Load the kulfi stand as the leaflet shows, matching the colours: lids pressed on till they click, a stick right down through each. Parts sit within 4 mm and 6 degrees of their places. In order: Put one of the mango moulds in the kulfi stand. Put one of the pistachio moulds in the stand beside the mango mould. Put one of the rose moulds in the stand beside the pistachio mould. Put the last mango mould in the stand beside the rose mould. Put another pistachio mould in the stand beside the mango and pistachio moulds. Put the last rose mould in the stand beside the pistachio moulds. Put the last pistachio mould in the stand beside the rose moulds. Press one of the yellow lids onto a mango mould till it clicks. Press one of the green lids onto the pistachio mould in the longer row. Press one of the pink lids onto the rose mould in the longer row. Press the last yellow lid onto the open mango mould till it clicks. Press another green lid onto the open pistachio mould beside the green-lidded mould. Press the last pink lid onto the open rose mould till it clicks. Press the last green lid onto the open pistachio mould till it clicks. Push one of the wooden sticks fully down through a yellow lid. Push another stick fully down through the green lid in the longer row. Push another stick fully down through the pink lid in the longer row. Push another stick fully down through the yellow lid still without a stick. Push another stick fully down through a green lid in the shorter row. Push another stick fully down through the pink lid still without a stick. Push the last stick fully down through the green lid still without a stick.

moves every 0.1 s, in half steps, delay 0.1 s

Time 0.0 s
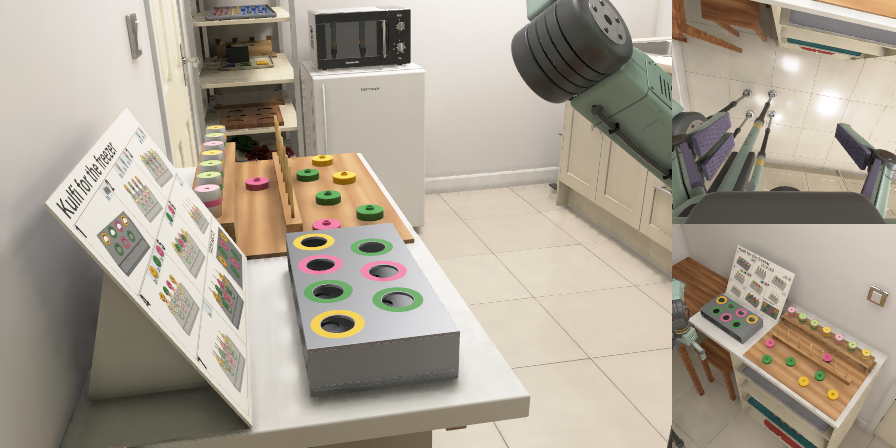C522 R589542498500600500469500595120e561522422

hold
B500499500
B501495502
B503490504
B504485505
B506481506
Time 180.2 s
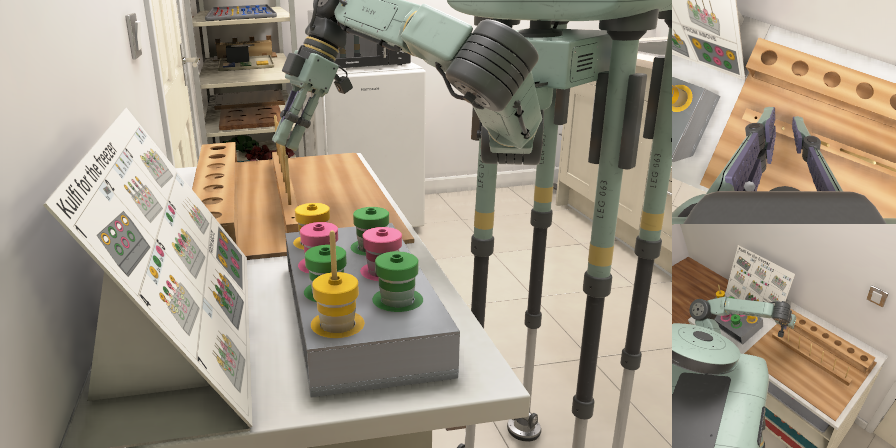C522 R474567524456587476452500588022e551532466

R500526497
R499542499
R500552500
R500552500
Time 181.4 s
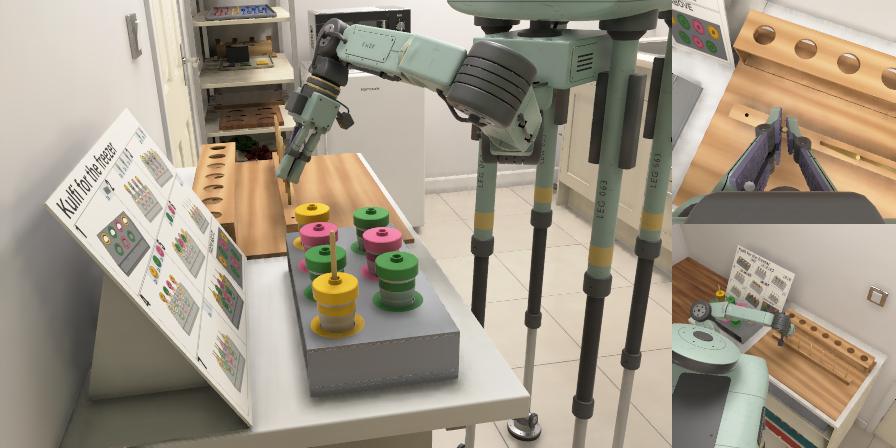C522 R474583524456587477452499588005e550538463

hold
hold
hold
R500482500
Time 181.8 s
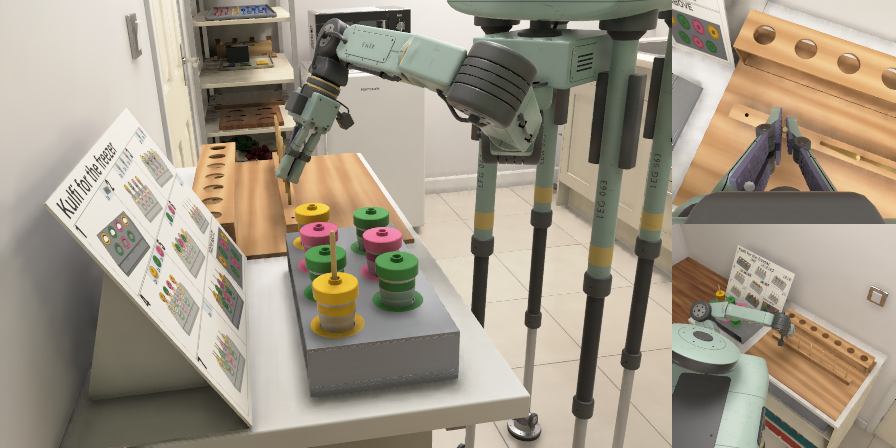C522 R474583524456587477452499588004e550538463

R500462500e500492506
R501438499e501482510
R500422500500498500500e502472514
R501416499500496500500e502468517
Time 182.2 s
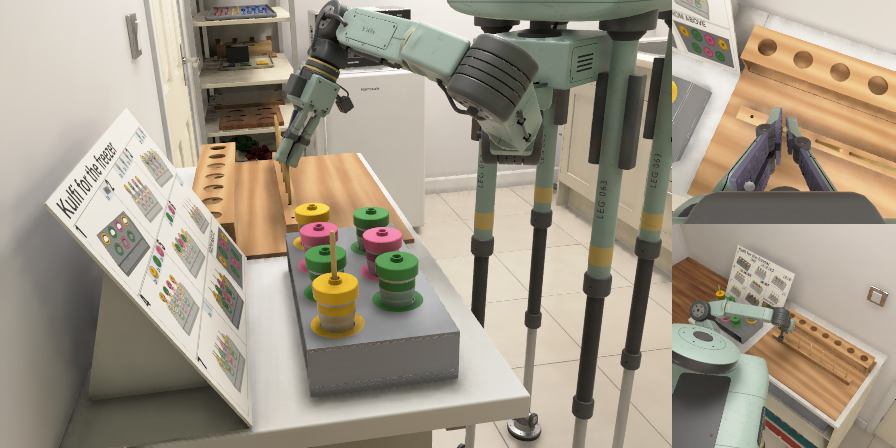C522 R474573524456587477452499588004e551536464

R502418493497494500500
R505430468497492500500
R511440441500490500500
R516450414501490501500
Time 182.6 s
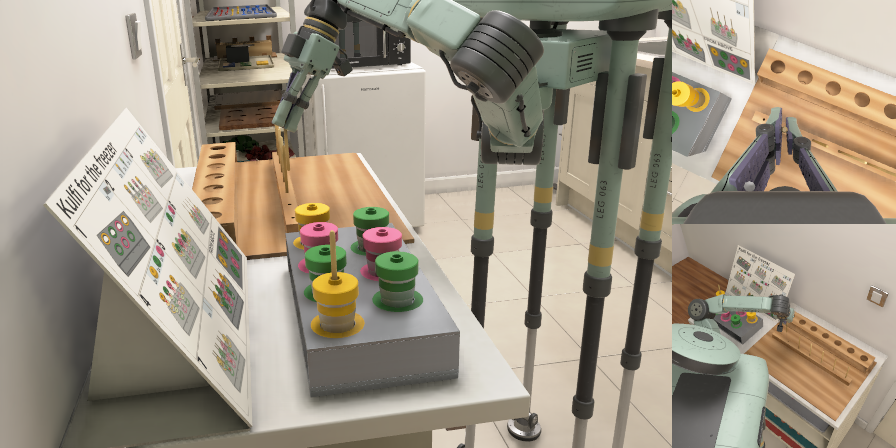C522 R475557519457587474448500585004e553530467

R519464403500492500500
R519474397499492499500
R519478392499492499500
R521484393499492501500
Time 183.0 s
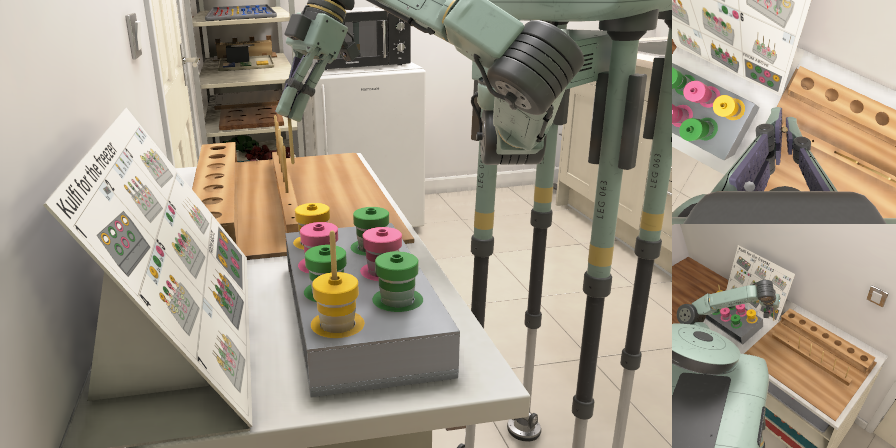C522 R479549498459587472443499582004e564533462

R521486393499494501500
R521488393500494500500
R521490393499494499500
R521490390e550512495
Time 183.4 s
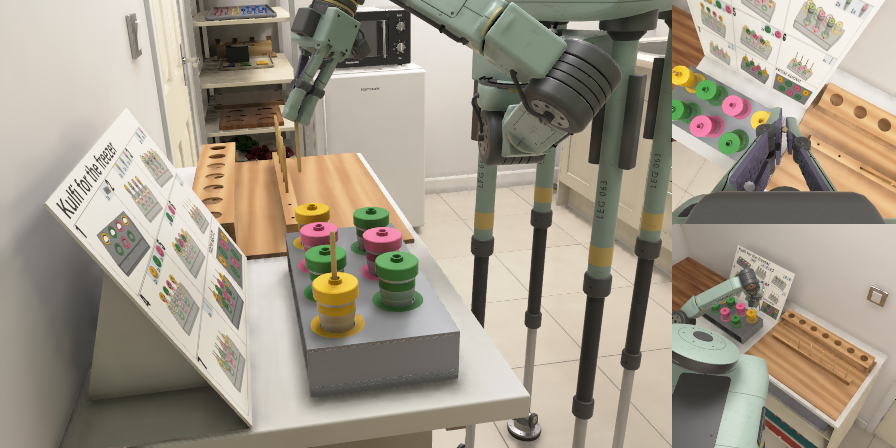C522 R483546475460587471439499580004e575539457

R521490393499496501500e552500500
R521490393499494501500e544502500
R519492392499494501500
R519494395500494500500
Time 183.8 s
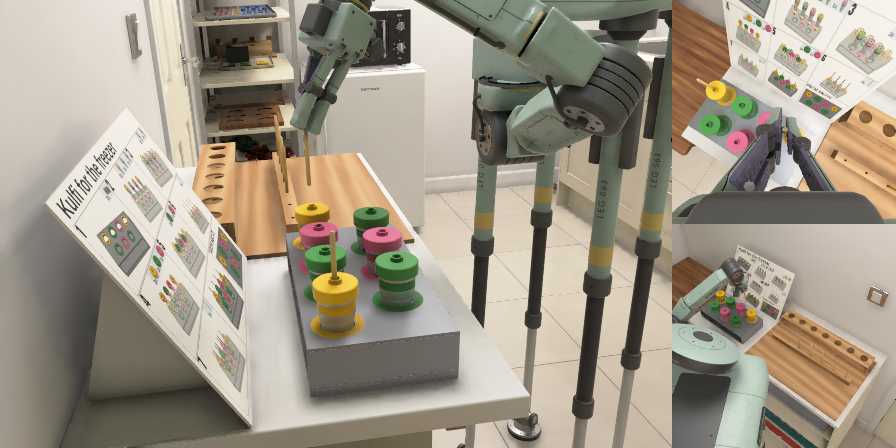C522 R488544452461587469437499578005e585540457

R519494400499494501500
R516496414497494500500
R514498427497494500500
R510500449500494500500
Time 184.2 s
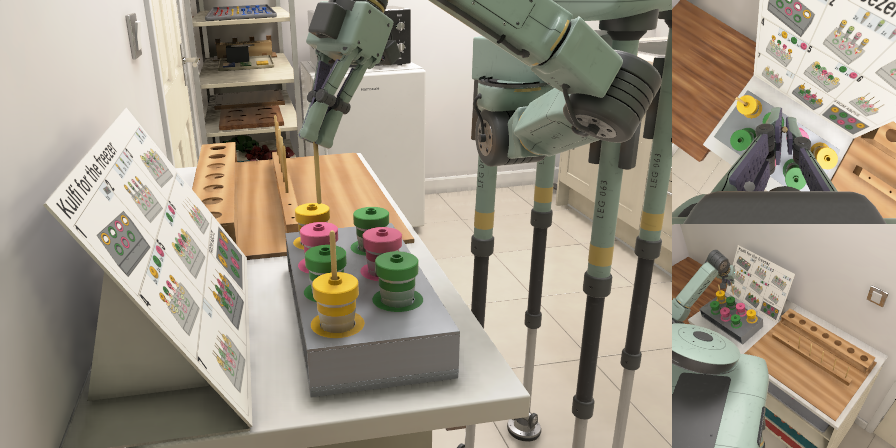C522 R492543432462587467434500575005e588543456

R507504466500494500500
R502516485
R499526496
R500522500
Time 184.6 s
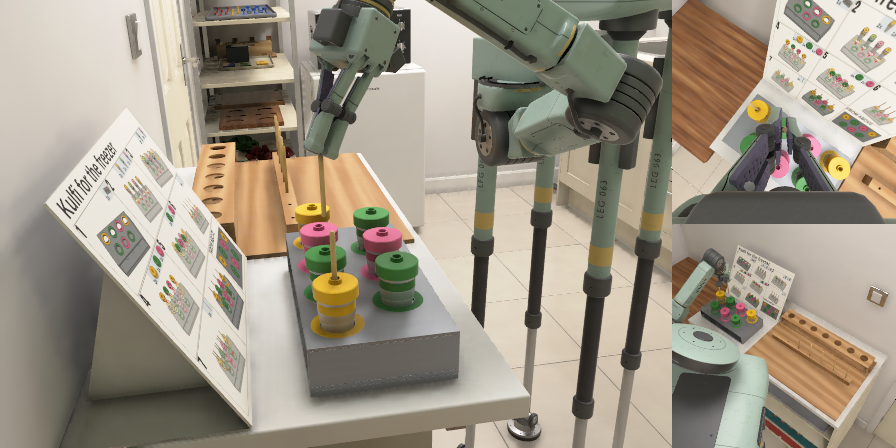C522 R493545425464587466431500573005e589543456

R500512500
hold
R499502501
hold
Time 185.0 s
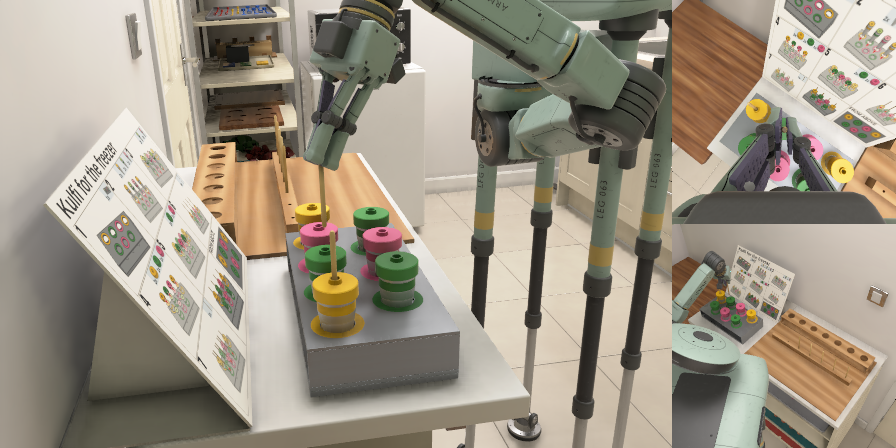C522 R493548425463587466432500573005e590545455

hold
R500516500
R500532500
R500540500
R499538501
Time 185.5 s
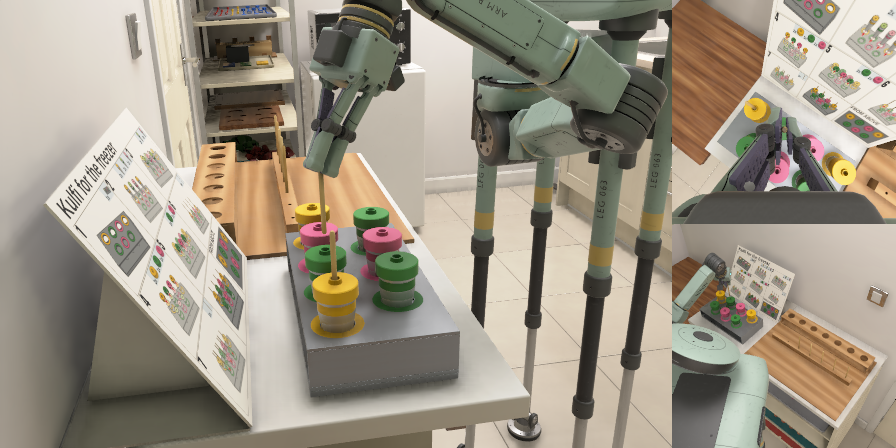C522 R493551426463587466432500573005e591547455

R500538503
R501542501
R500552500
R499558499e512540492
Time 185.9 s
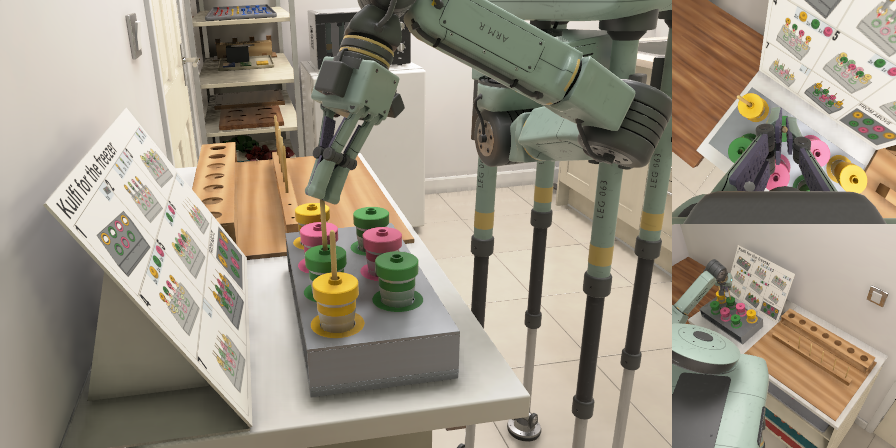C522 R493560426463587466432500573005e593552454

R500550500
R500540500
R500526500
R500516500
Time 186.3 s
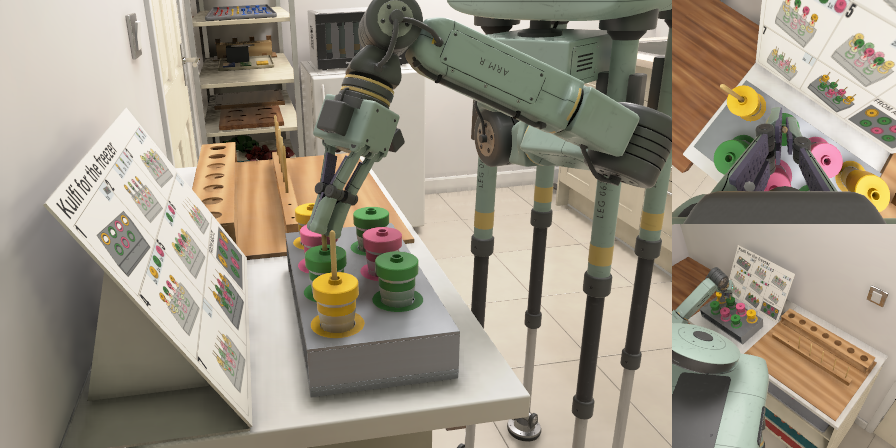C522 R493570426463587466432500573005e595559452

R500508500
hold
hold
R500502500500500500516
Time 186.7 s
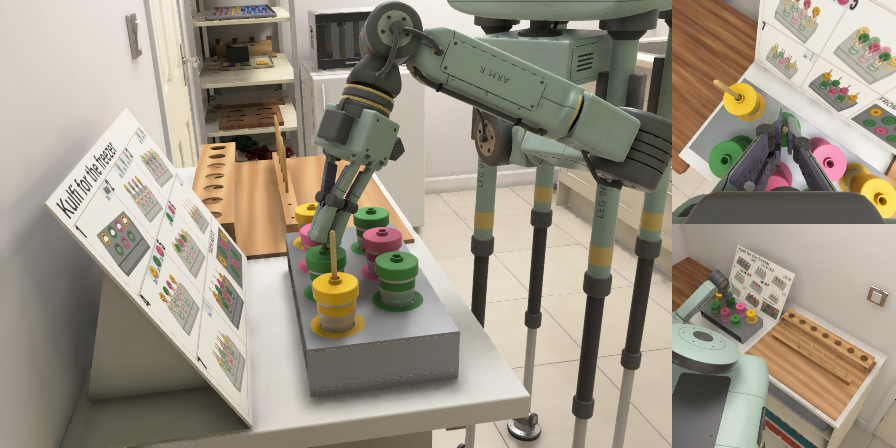C522 R493572426463587466432500573004e596560452

hold
R500502500
hold
hold
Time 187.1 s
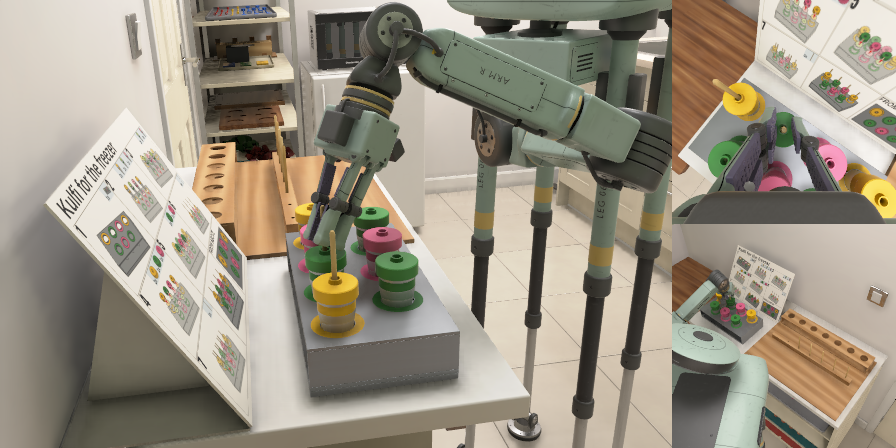C522 R493573426463586466432500573022e596560452

hold
hold
hold
R500484500
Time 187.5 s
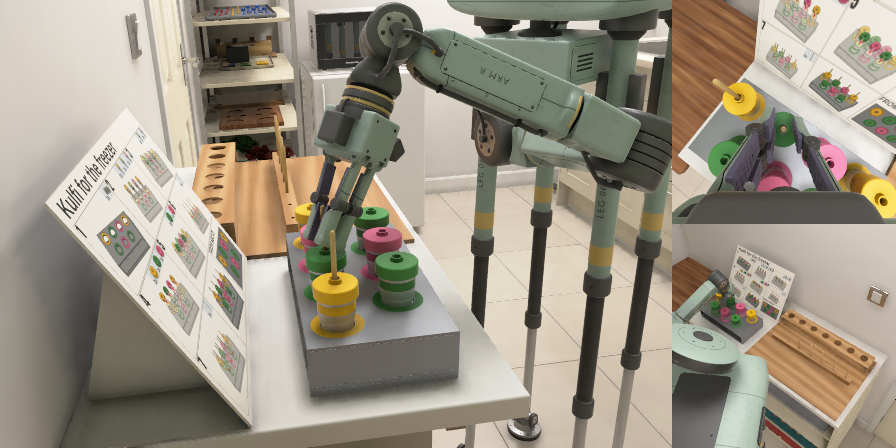C522 R493573426463587466432500573022e596560452

R500464500
R500440500500502500500
R500426503500506500500
R497428514500508500500
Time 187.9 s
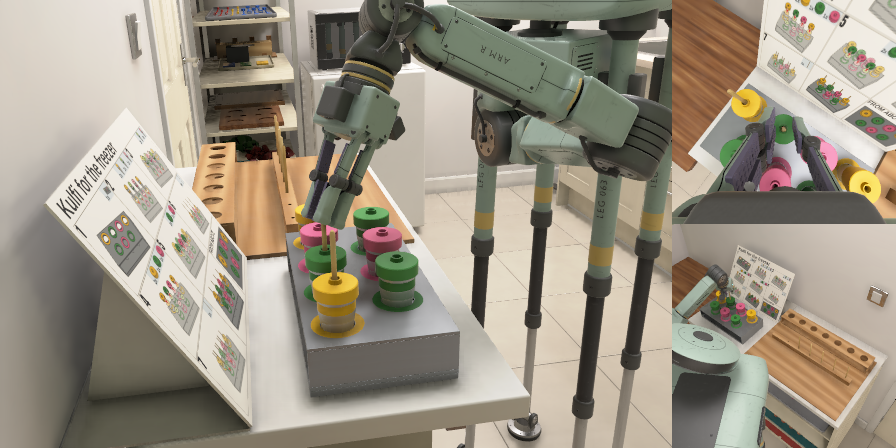C522 R493563426463587466432499574022e595556453

R495438530500510500500
R488454558500512500500
R484468583500514500500e484484504
R481484600500514500500e483490502
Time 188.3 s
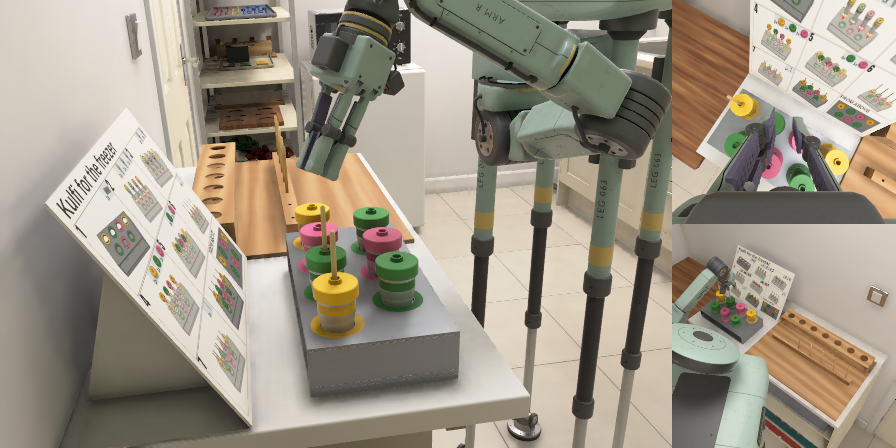C522 R491551435460587470439499579022e591548454

R481494603500512500500e483488502
R481500605500510500500e477486502
R479506607500508500500
R478510605500508500500
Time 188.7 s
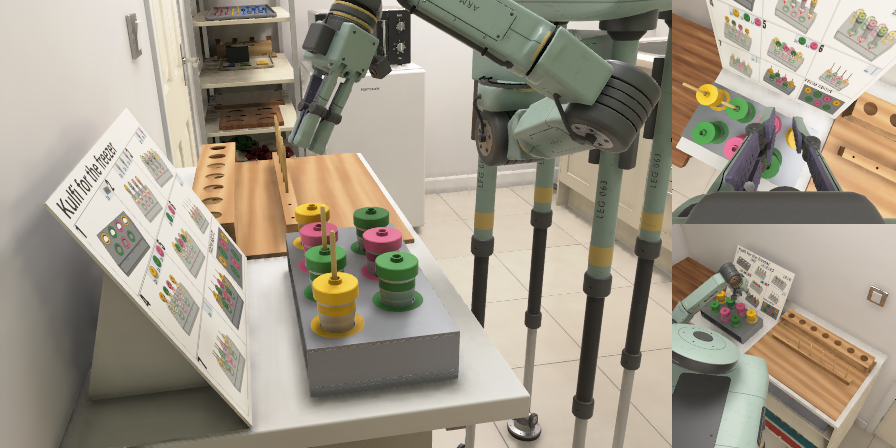C522 R487550457458586472445500584022e588546455

R478512608501510499500
R481512605501510499500
R481514605500510500500
R481514605500510500500
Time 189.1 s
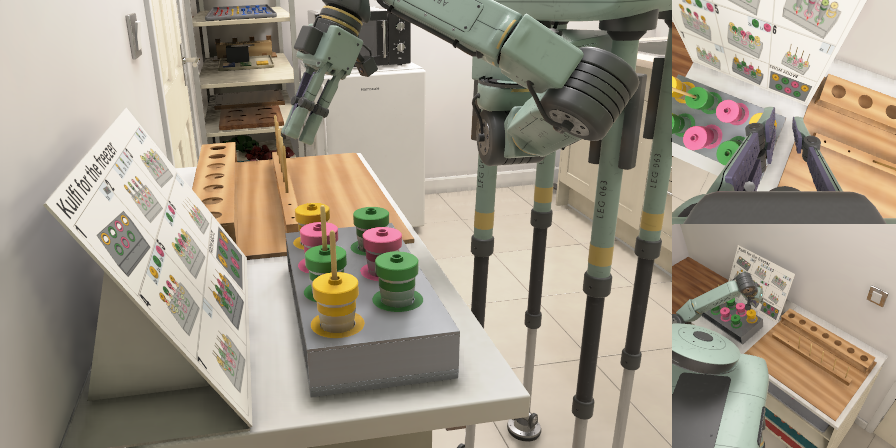C522 R482553480456586475451501587022e581541456

R479516607503510500500
R481514605503508500500
R481514605500508500500
R481514608500508500500e431474526
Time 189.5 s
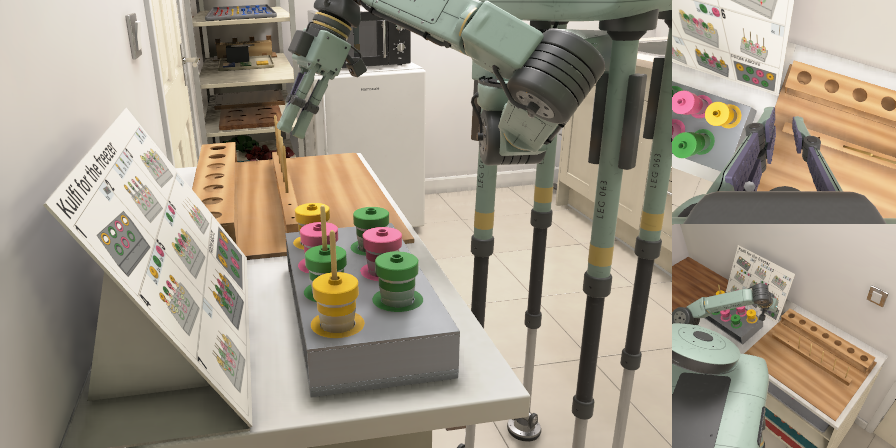C522 R478556503455586478456500590022e570536459

R479516604503506500500e411498522
R479516604503508500500e408498528
R481516600500508500500e421488535
R484514589500508500500e422500534
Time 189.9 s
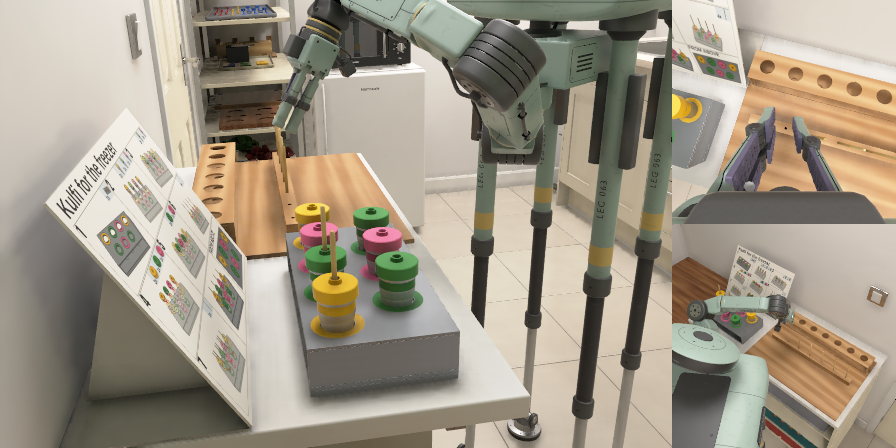C522 R474559526454587480461500592022e553532465

R487514575500508500500e430512527
R490514553501508501500
R493514537501508501500
R496518520500506500500
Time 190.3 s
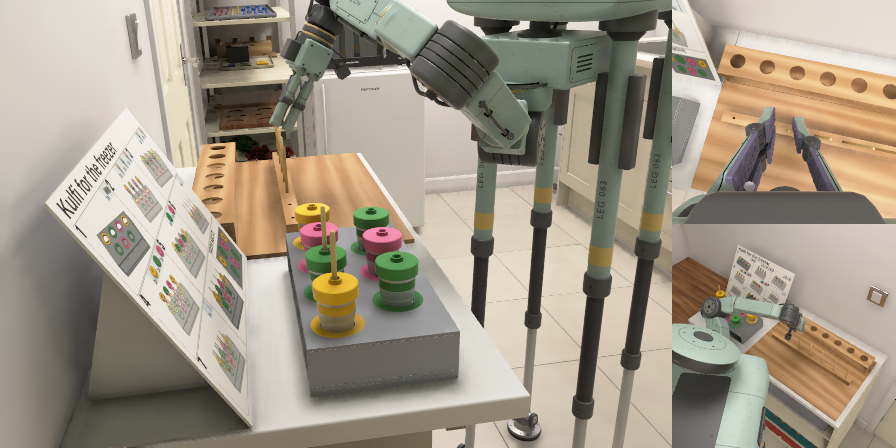C522 R471562540453586483466500594022e539532472

R498524504
R500522500
R500514500
R500506500
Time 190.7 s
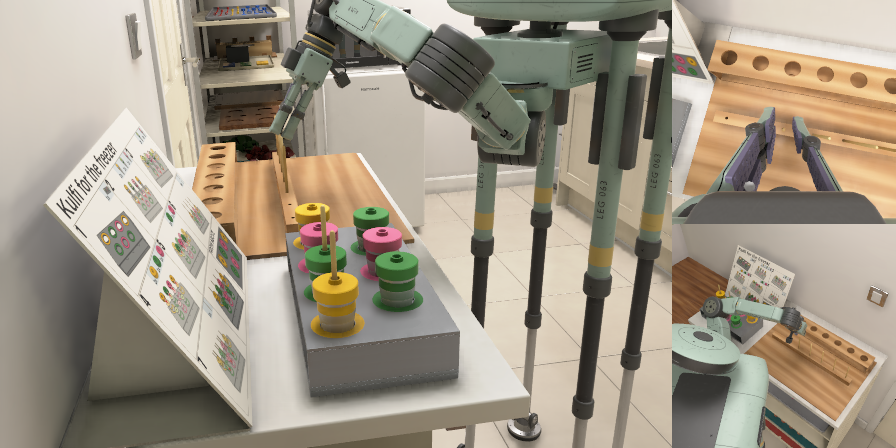C522 R471567541453586483468501595022e538533472

hold
hold
hold
R501512499
R501528499
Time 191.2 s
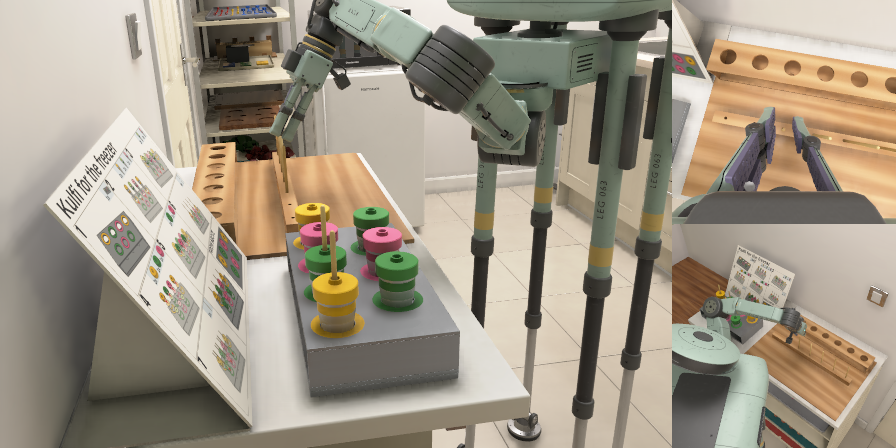C522 R471567541453586483468501595022e538534472

R501542499
R501552499501500499500
R500550500
R500544500
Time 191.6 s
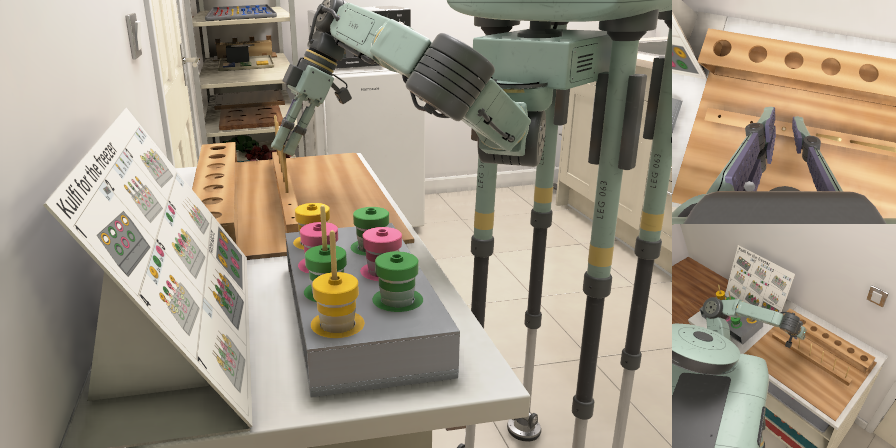C522 R471575541453587484468500595022e538537470

R500532500
R500520500501502501478
R501512499
R500506500500500500500
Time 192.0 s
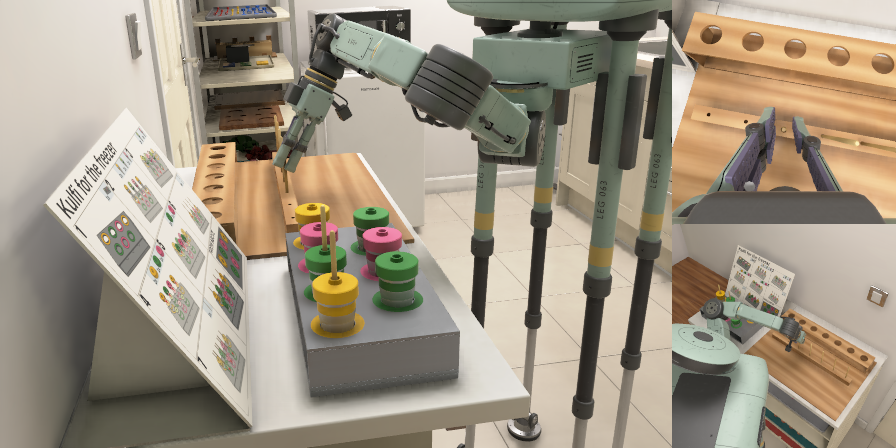C522 R471583541453587485469500595022e537540469

R500502500
hold
hold
hold
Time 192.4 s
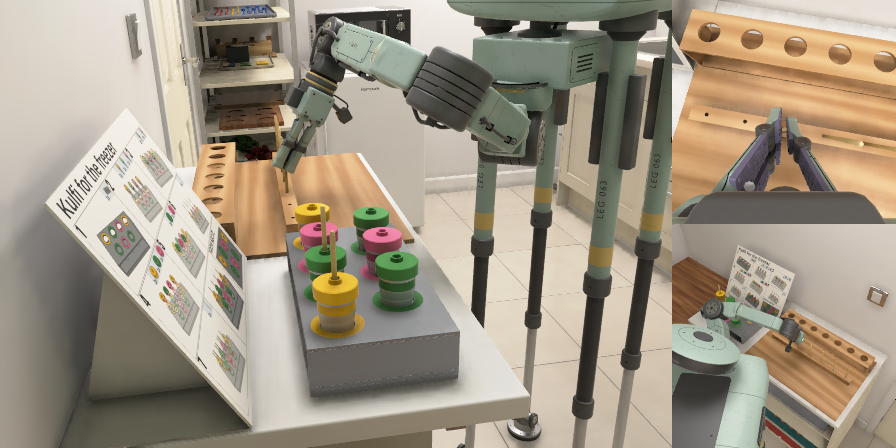C522 R471583541453587484468500595005e537540468

hold
R500484500
R500464500
R500442500e500484508
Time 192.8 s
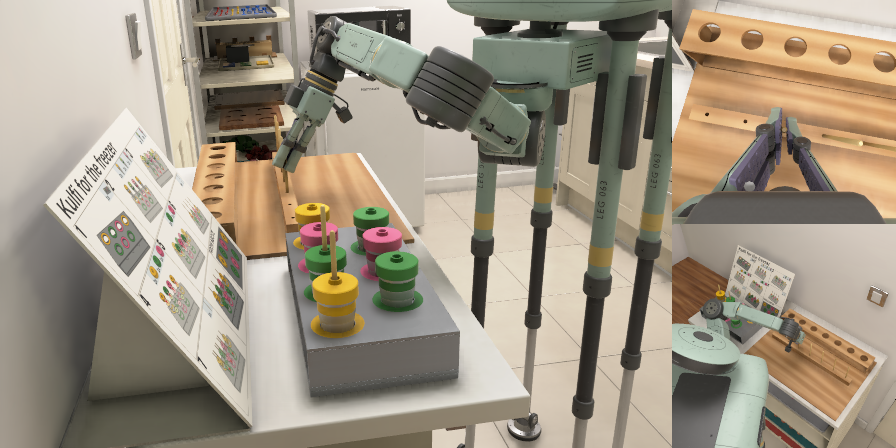C522 R471582541453587485469500595004e537540469

R500426500500498500500
R500424497500496500500
R502428490500494500500
R507440466500492500500
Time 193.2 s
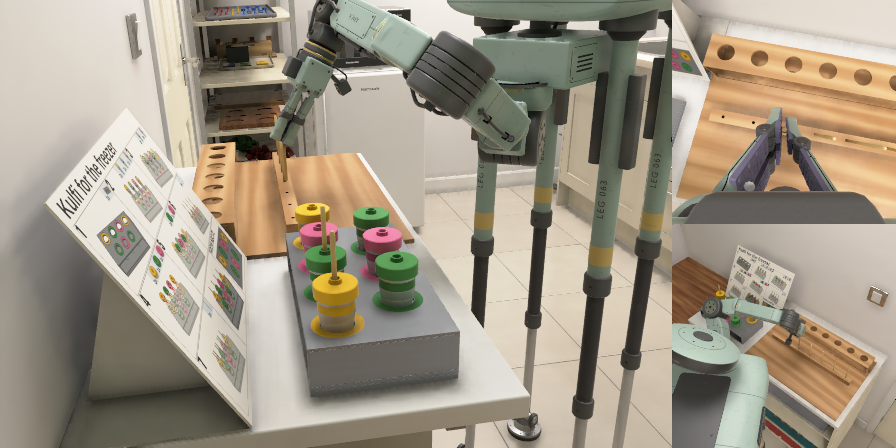C522 R472568541453587484467499595004e538535471

R511446438499490501500
R516456414500490500500
R519464403499492499500
R519472400499492499500
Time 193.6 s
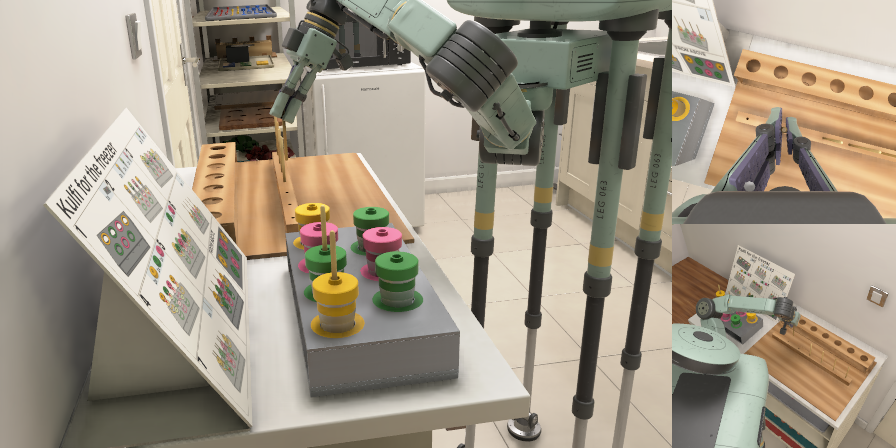C522 R474556529454587481461499592004e546533467

R519476397499492501500
R519480395499492501500
R521484396499494499500e577510477
R521484396499494499500e577506483
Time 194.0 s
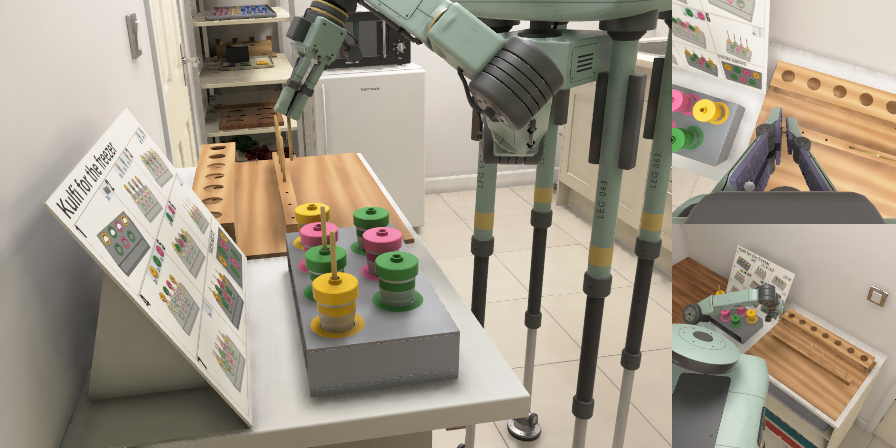C522 R478551507454586479457499590004e560539460

R522484395500494500500e564516484
R519486395500494500500e557520485
R519488395e567502495
R521488393497494500500e562498499
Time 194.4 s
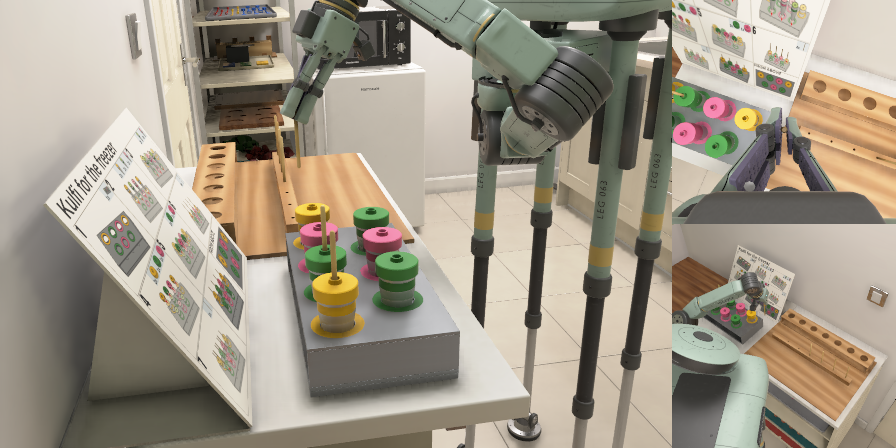C522 R482547485456587477453499588004e574542456

R521486396499494501500e547508497
R519488397500494500500e533516494
R518490404500494500500
R517492416499494501500
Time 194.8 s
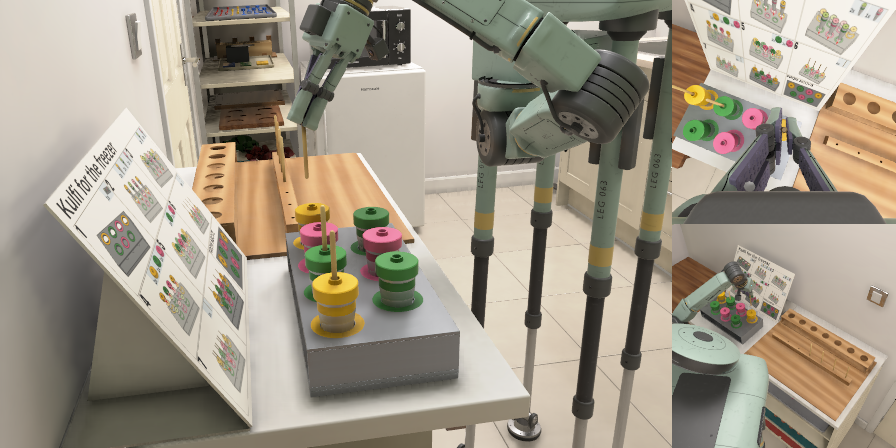C522 R487545462457587476450499587004e584543456

R514496433497494500500
R509500451497494500500
R505504470500494500500
R503514486
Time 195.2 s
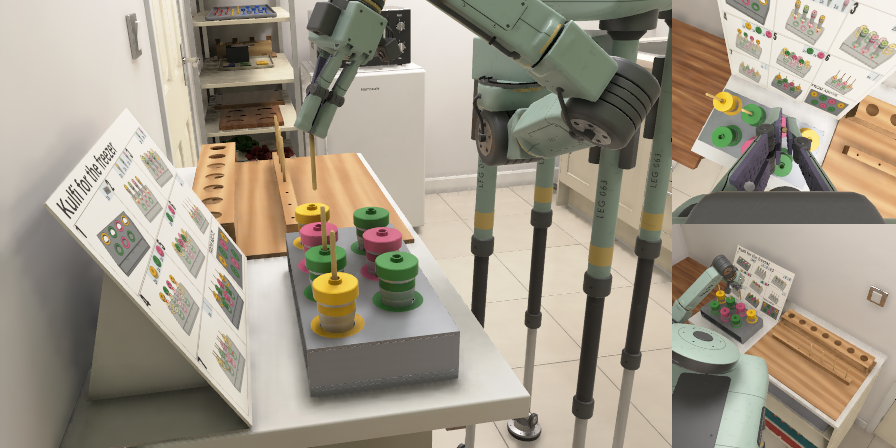C522 R490544447458587474447500585004e588545455

R502524496
R500522500
R500512500
R500506500
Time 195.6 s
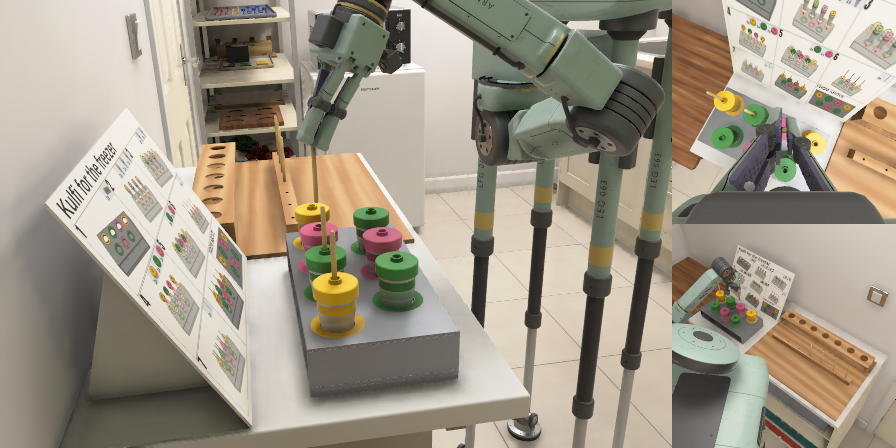C522 R490547445458587473445500584004e589547455

hold
hold
hold
R500514503
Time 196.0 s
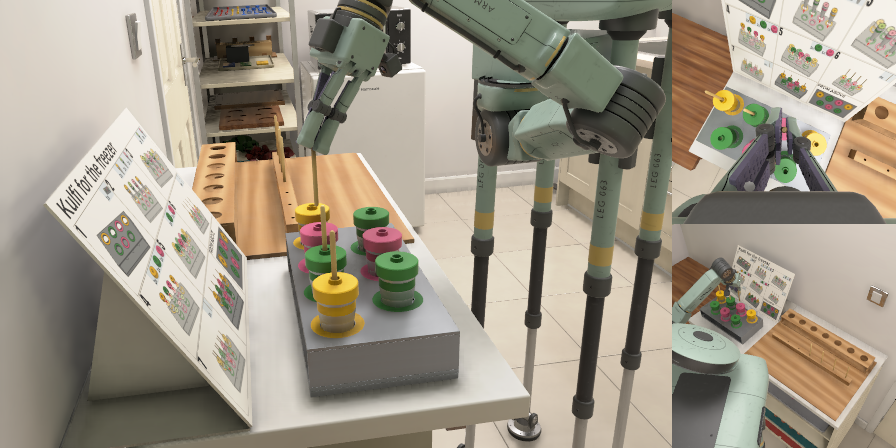C522 R490548445458587473445500584004e589547454

R500530503
R500538500
R500538500
R500538500
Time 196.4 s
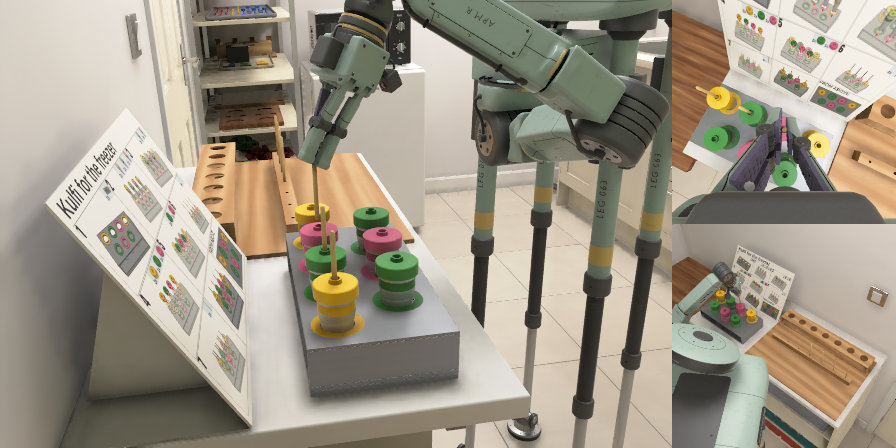C522 R490554445458587473445500584004e591550454

R500542500
R500550500
R500558500
R500550500
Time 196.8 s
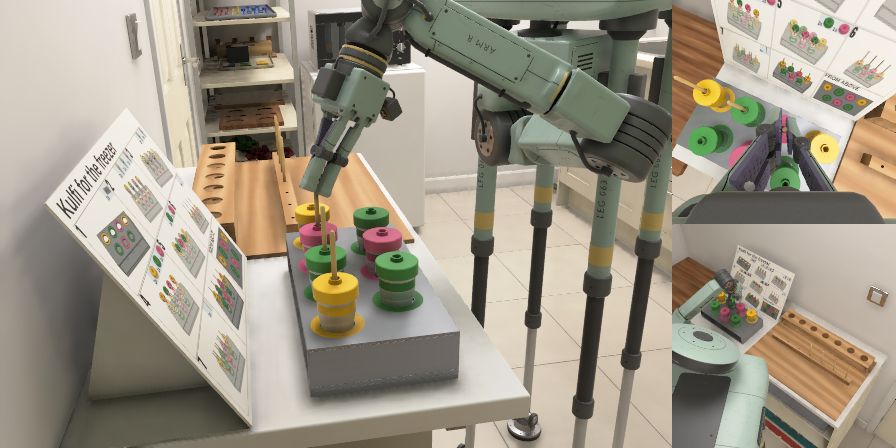C522 R490564445458587473445500584004e593556453

R500540500
R501526501
R501518501
R500508500
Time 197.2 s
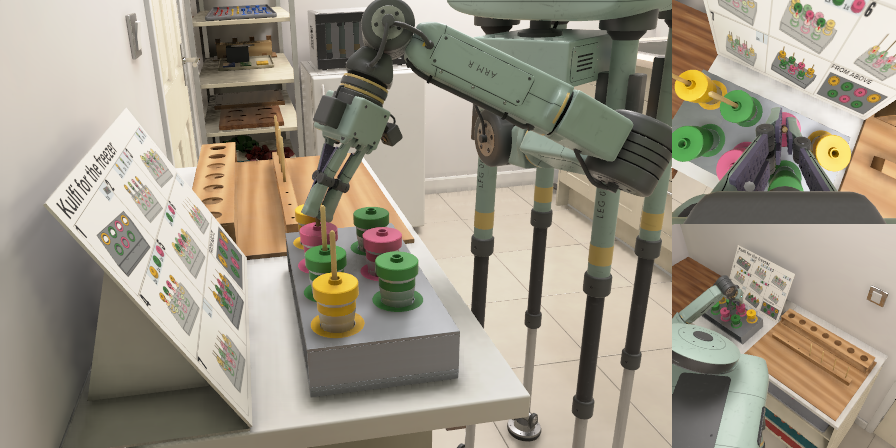C522 R490572445458587473445500584004e595561452

hold
hold
R500502500499500499516
hold
hold
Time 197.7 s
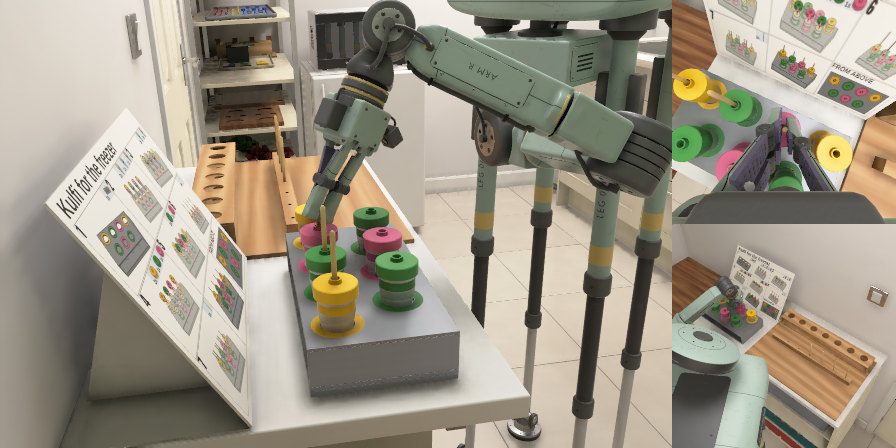C522 R490573445458587473445500584007e595561452

hold
hold
hold
hold
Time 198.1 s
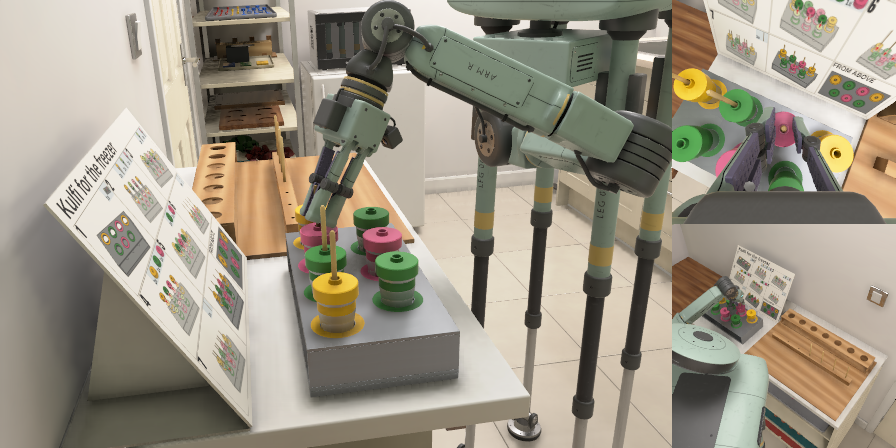C522 R490573445459587472445500584022e595561452

hold
R500484500
R500464500e490486501
R499446501
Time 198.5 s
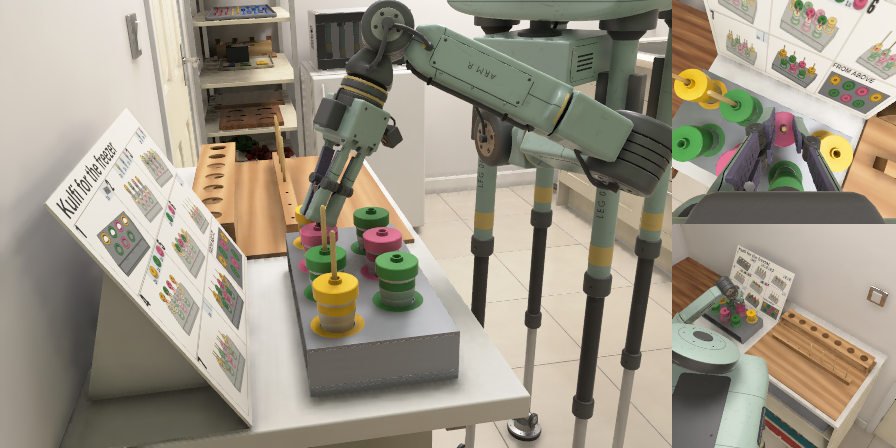C522 R490571445458587472445500584022e595560452

R500436503500502500500
R497438517500506500500
R492450538500508500500
R485464566500508500500
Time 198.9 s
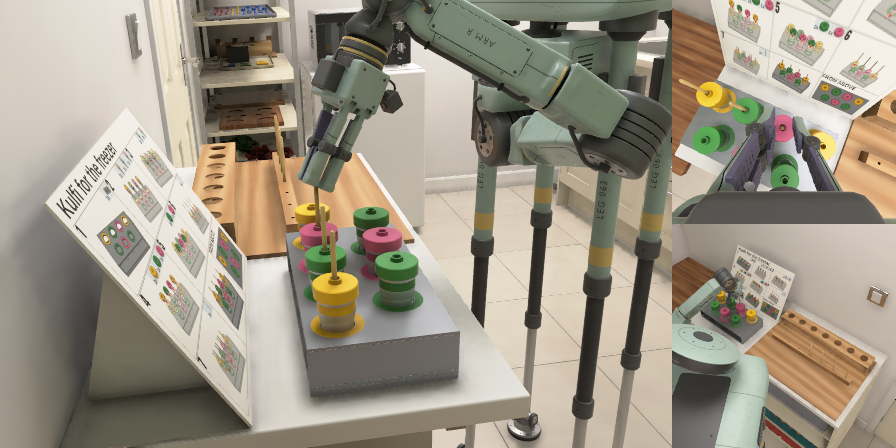C522 R490559447458587473447500585022e592554453

R484474589500506500500
R481484603500506500500
R479492604500506500500
R479498607500506500500
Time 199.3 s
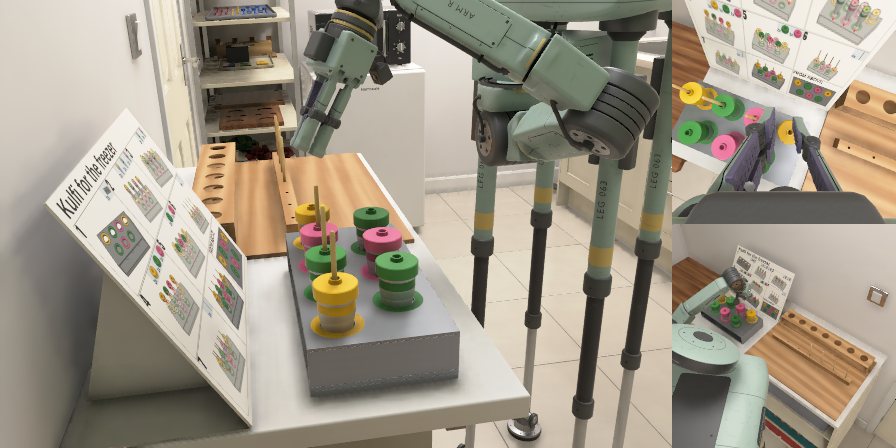C522 R487553464456587475451501587022e586547454

R479500607501506501500
R479500607501506501500
R479504607501506499500e444470514
R481506605501506499500e440470518
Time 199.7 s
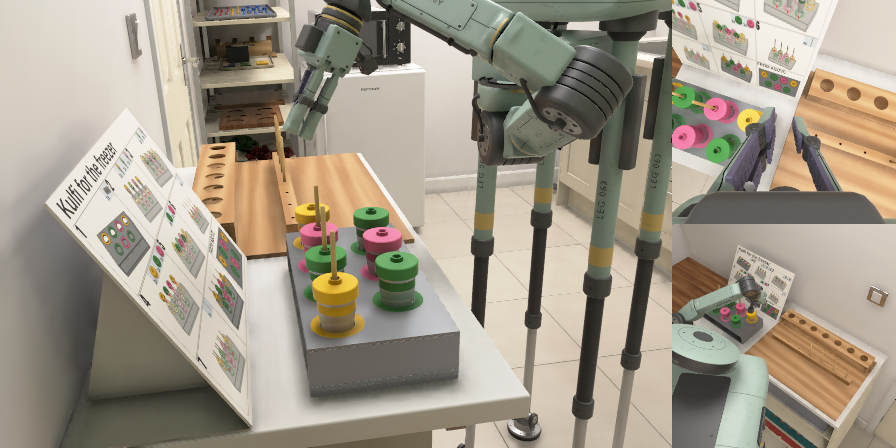C522 R482552487455586477455500589022e577540457

R479506607500506500500
R479506607501506501500
R479506604501506501500
R479506607503506500500e413486532
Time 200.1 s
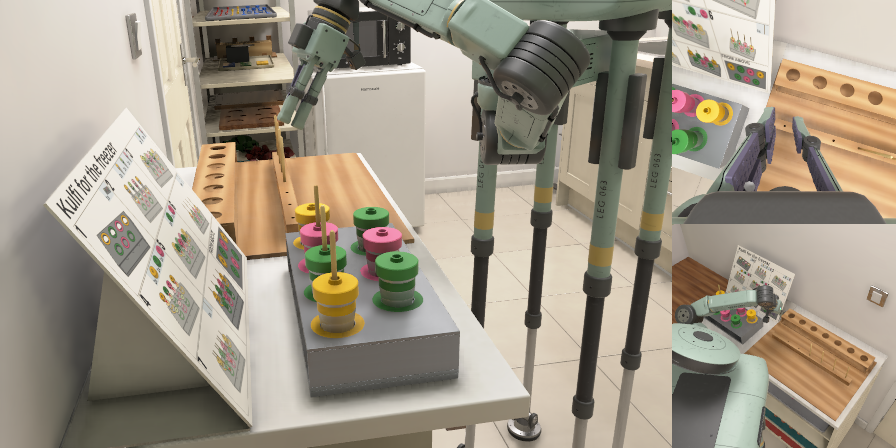C522 R478554510454586478458501591022e565532462

R479506610501506499500e401494538
R479510607e397502542
R479510604500504500500e410492551
R481510603501506501500e422488557
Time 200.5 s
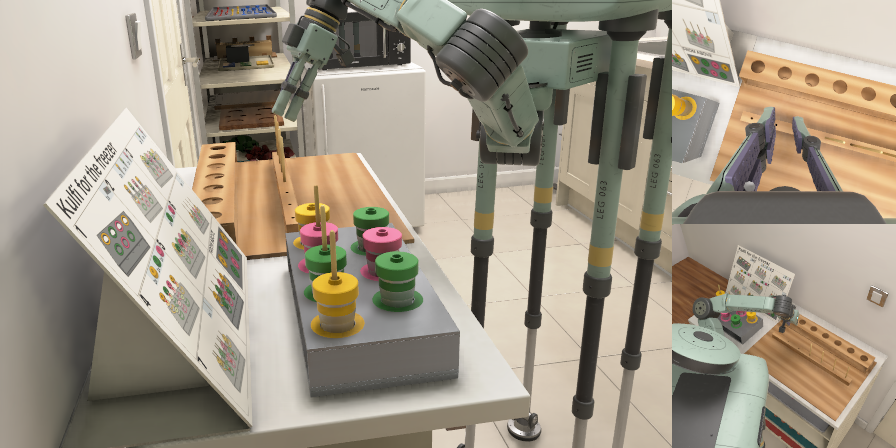C522 R474555533454587481461500592022e545529470

R483512593501506501500e423502552
R486512579501506501500e430510546
R486514562500506500500
R493520539500506500500
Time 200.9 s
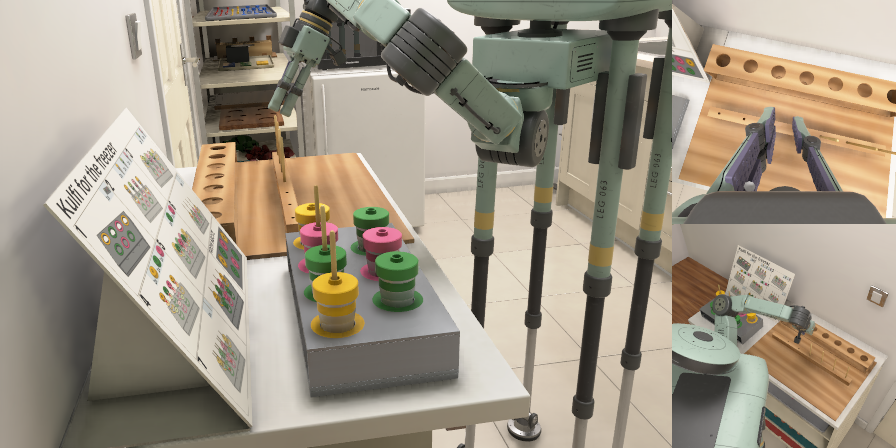C522 R470558553453587483465500594022e529529482

R496526520
R498534507
R499534501501502501500
R500524500
